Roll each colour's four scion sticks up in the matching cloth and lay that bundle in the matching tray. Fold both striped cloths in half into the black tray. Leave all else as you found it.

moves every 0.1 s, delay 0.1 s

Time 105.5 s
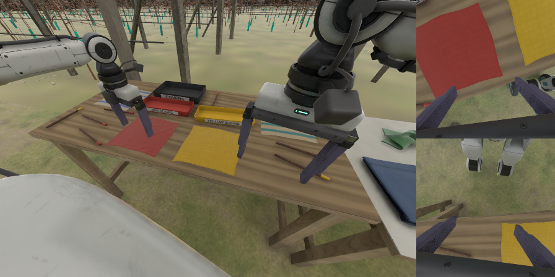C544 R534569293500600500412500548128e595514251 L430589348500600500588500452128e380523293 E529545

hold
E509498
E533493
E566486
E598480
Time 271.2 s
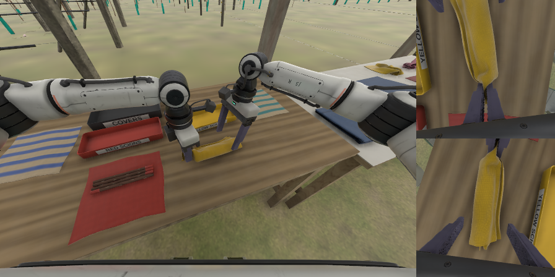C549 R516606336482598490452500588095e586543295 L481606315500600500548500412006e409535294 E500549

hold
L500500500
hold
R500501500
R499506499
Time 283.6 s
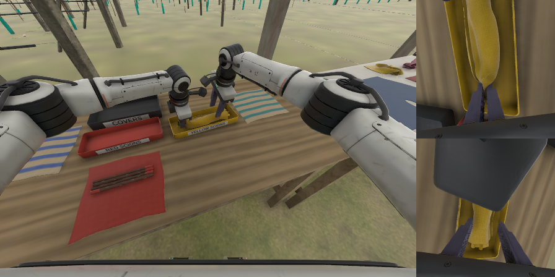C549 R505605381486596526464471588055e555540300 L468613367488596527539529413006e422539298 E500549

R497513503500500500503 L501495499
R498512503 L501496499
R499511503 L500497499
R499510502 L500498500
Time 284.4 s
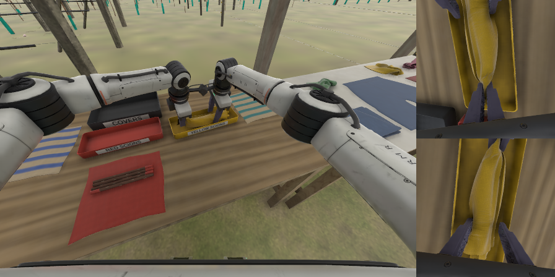C549 R504613383486596526464471588058e549544299 L468610366488596526539529412006e421538298 E500549

hold
R500501500500500500489
R500502500500500500480
hold
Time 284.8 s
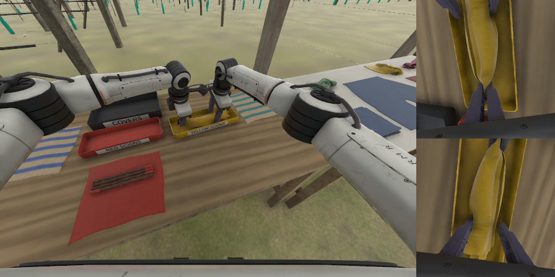C549 R504613383486596526464471588058e549544299 L468610366488596527539529413006e421538298 E500549

R500503500500500500471
hold
hold
R500502500500500500497
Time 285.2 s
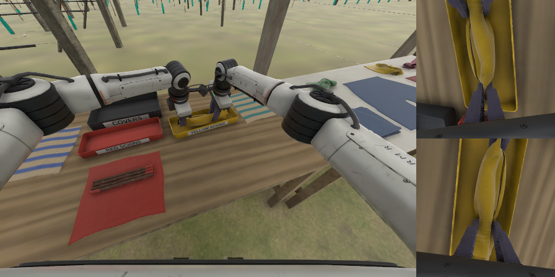C549 R504614383486595526464470588029e549544299 L468610366488596527539529413006e421538298 E500549

R500502500500500500490
hold
R501504500499500500497
hold
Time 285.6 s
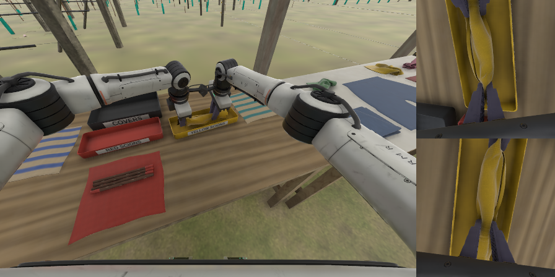C549 R504613383485595526463470588019e549544299 L468610366488596527539529413006e421538298 E500549

hold
R501504499
R501504499499500500491
hold
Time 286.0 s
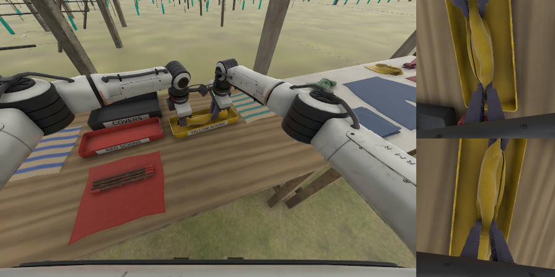C549 R504613383485595526463470588016e549544299 L468610366488596527539529413006e421538298 E500549

hold
hold
R501506499499501499492
hold
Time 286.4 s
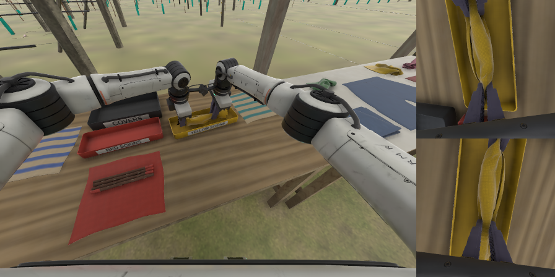C549 R504613383485595526464470588015e549544299 L468610366488596527539529413006e421538298 E500549

hold
hold
hold
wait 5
R501501499500500500500 L500497501
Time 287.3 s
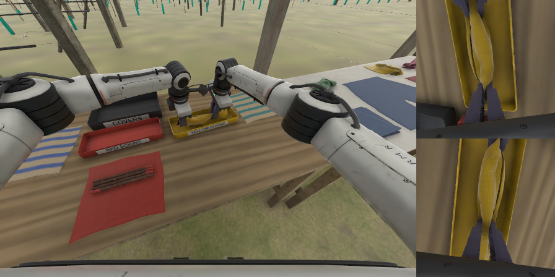C549 R504613383485595526464470588015e549544299 L468610366488596527539529413006e421538298 E500549

R501496499 L500493501500501500500
R501491499 L501491499e498492500
R501486498 L500490498
R501486497500499500500 L500490498
